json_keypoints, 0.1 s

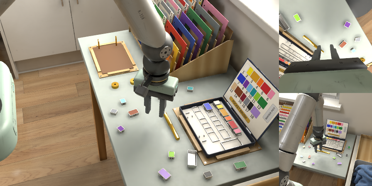R 510 -21 54, 1 0 -100, -78 63 -1, 30. Base. Camera 265 -644 726, 23 71 -67, 95 -30 0
{"arm": {"points": [509.4, -21.2, 174.1, 529.8, -37.2, 54.3, 490.6, -5.4, 54.0]}, "base": [0.0, 0.0, 0.000]}

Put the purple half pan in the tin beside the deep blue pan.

{"arm": {"points": [464.5, -20.5, 173.8, 480.9, -39.4, 53.8, 447.6, -1.5, 53.9]}, "base": [-0.2, 0.0, 0.000]}
